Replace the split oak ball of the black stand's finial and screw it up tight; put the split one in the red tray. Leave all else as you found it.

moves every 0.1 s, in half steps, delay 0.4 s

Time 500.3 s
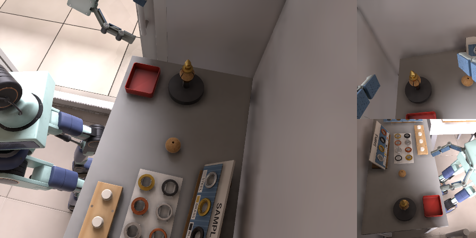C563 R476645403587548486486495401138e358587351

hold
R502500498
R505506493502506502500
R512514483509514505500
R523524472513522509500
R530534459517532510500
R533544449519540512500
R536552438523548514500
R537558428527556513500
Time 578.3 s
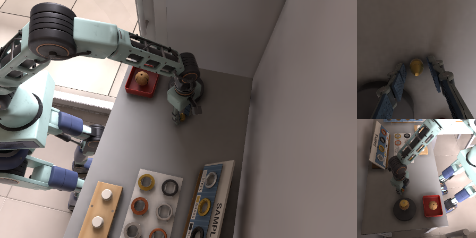C563 R509732375500600500428500431043e438613358

R500500500500500500460
R500500498500500500464
hold
hold
hold
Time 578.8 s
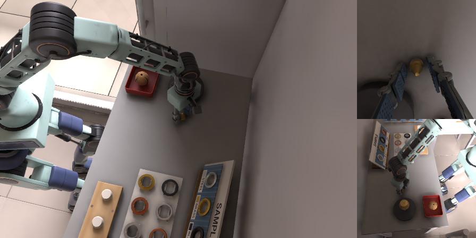C563 R509732376500600500428500431036e438613359

hold
hold
hold
R500488500
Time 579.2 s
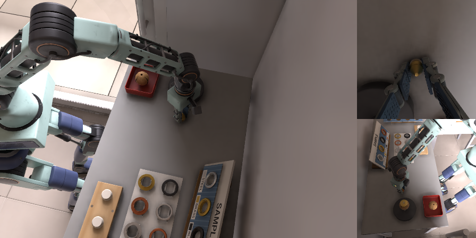C563 R509732375500600500428500431024e438613358

R500470502
R501446506500494500500
R501428512500486500500
R502412522500476500500
R503406528500468500500
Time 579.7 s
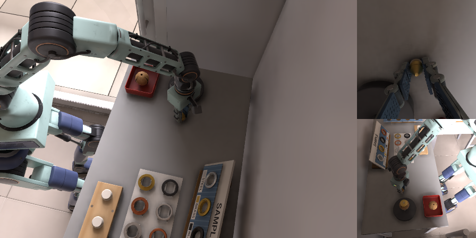C563 R509731375500600500428500431023e438613358

R505404532500464500500
R505404532500464502500
R506410538500462502500
R507420548500462500500
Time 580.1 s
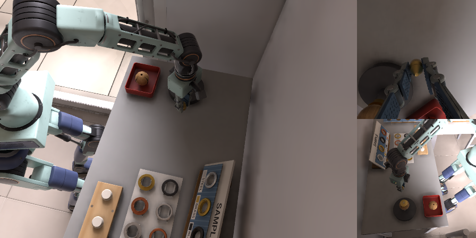C563 R509714379500600500438500421023e432608359

R508434562500464500500
R509446573500466500500
R509464573500468502500
R508476568500474500500
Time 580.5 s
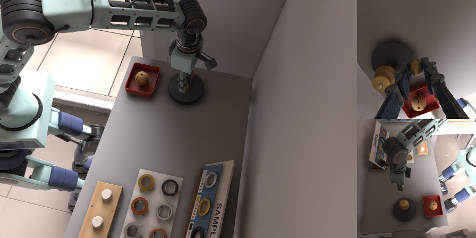C563 R510693387500600500463500407023e428604360

R506488546502482500500
R505490530502488500500
hold
R500500504
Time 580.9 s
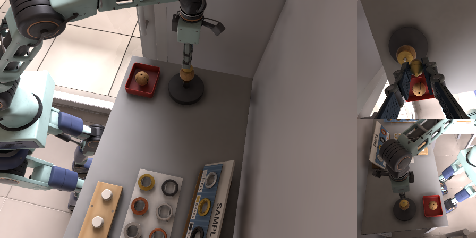C563 R512682403500600499489499401023e432607368

hold
hold
R500512498
R500526498
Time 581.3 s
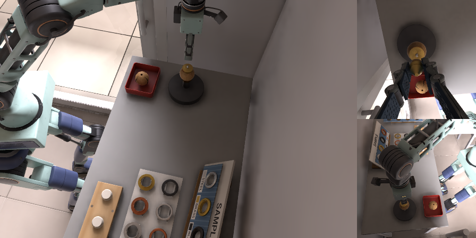C563 R512681407500600500494500400023e433608369

R500544498
R500554498
R500546498
R498532500
R498520500
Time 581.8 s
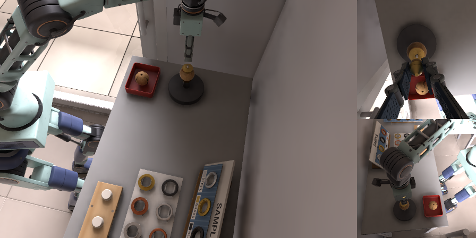C563 R512684407500600500494500400023e433609369

R500514500
R500508502500500500500
hold
hold
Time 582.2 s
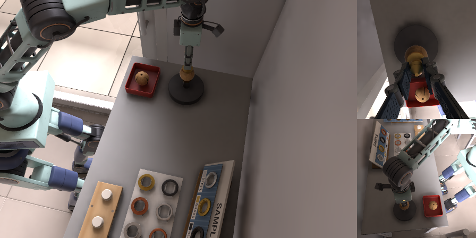C563 R512694407500600500494500400023e435610368

R498502500500516500500
R500502500500536500500
R500502500500564500500
R500502500500590500500
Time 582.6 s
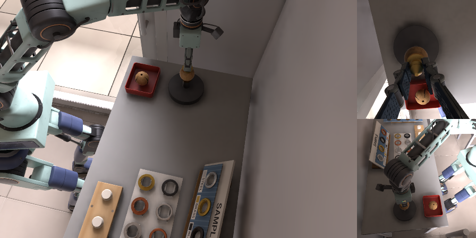C563 R512695407500600500494500400023e435610368

R500502500498602500500
R500502500498604500500
R500502500500604500500
R502502500498604500500
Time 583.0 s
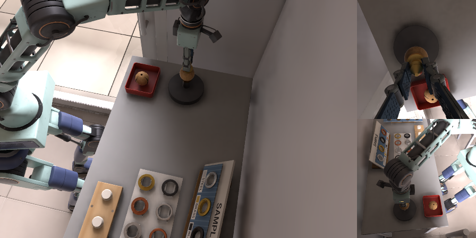C563 R512695407500600500468500405023e434609370

R502502498498604500500
R502502498498604500500
R500502498498604500500
R500502498498604500500
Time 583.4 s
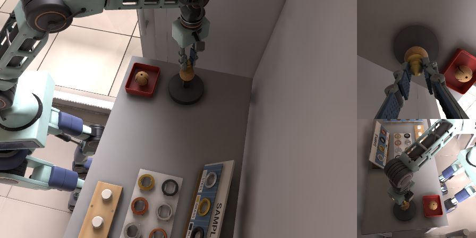C563 R512695407500600501411500455023e433608374

R500502498498602500500
R500502496498604500500
R500502496498604500500
R500502496498604500500
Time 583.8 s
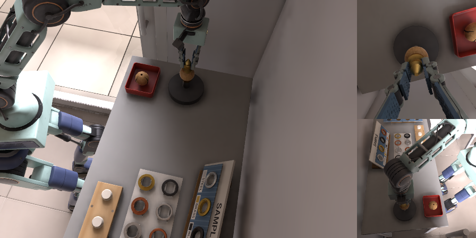C563 R512695407500600500409500540023e431608379

R500502496498606500500
R500502496498602500500
R498502496498602500500
R498502496498604500500
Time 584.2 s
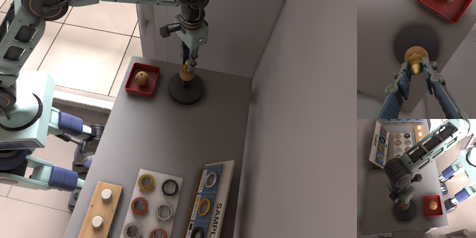C563 R513695407500600501464500593023e430607383

R498502496498604502500
R498502496498602502500
R498502498498602500500
R498502498498606500500
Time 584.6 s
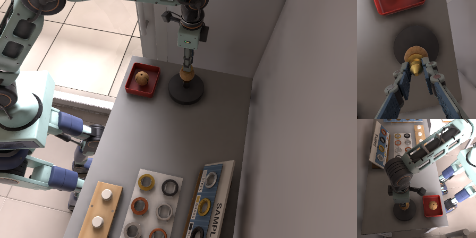C563 R513695407501600501531499595023e429607386

R498502498498604502500
R498502498498604502500
R498502498498602500500
R498502498498598500500
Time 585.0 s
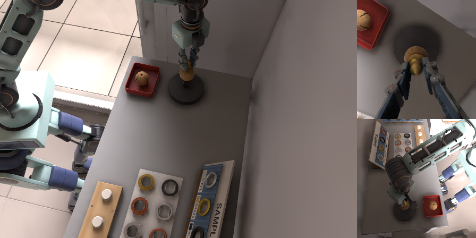C563 R512695407501600501593499536023e427608392

R498502498498584502500
R500502498498562502500e500510522
R500502498498534500500
hold
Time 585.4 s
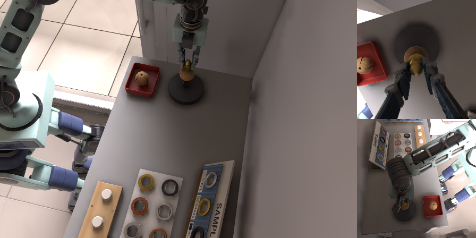C563 R512695407501600501595499469023e426609395

hold
R500500500500500500500
hold
hold
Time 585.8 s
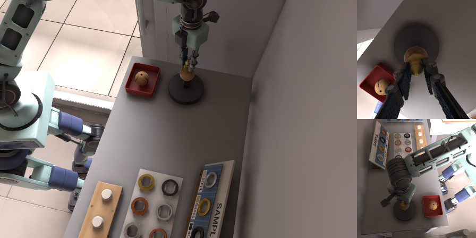C563 R512696407501600500570500429023e426610399

hold
R500500498500476500510
R500502498500448500500
R500502500500424502500
R500500500500408502500
R500500500500400500500
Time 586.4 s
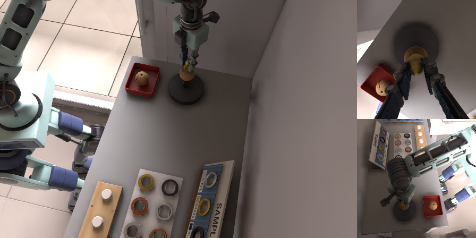C563 R512696407501600500575500433025e426610399

R500500500500396500500
R500500500500398500500
R500498502502398500500
R500498500502400500500
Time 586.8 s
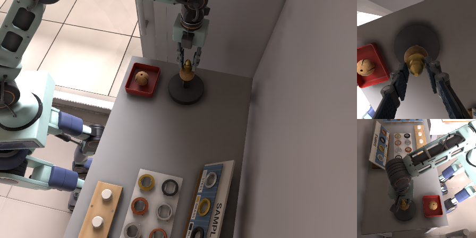C563 R512696407500600500599500483034e427609396

R500500500500398500500
R500502500500396502500
R500500500500398502500
R500500500500398500500
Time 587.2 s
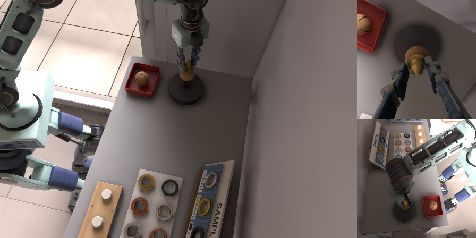C563 R512695407500600500577499564034e428607390

R500498500502398500500
R500500500502398500500
R502500500500400500500
R500500500500398500500
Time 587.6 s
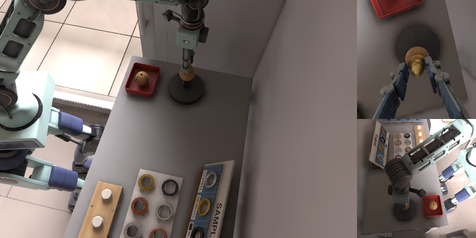C563 R512696407500600500519500598034e429607387

R500500500500398502500
R500500500500398502500
R500500500500400500500
R500500500502400500500
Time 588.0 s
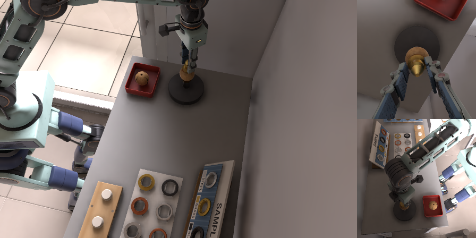C563 R512695407500600500445500584034e430607382

R500498500502398500500
R500500500500398500500
R500500500500398500500
R500500500500400500500
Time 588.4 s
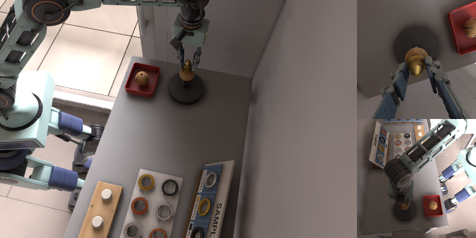C563 R512695407500600500402500522034e431607378

R500500500500398500500
R500500500500396502500
R500500500500402502500
R500500500502418500500
